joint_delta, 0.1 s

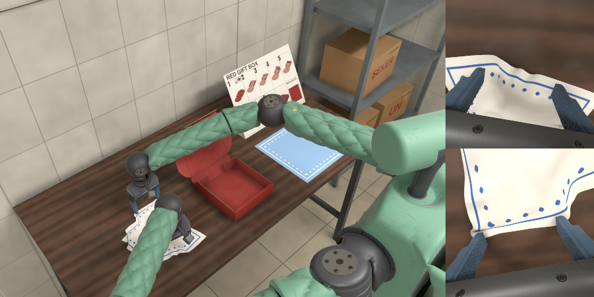R joints 92 -8 -110 59 -78 73 -116, 845 291 13, 0 0 -100, -2 100 0, 91. L joints 75 69 -86 126 80 -85 44, 602 347 39, 0 0 -100, 22 97 0, 88. Torso joints 608. Base. Camera -81 777 1214, 53 -51 -68, -70 -72 0

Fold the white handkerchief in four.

R496500498499498496500501 L498522505473505506382503 B500500500
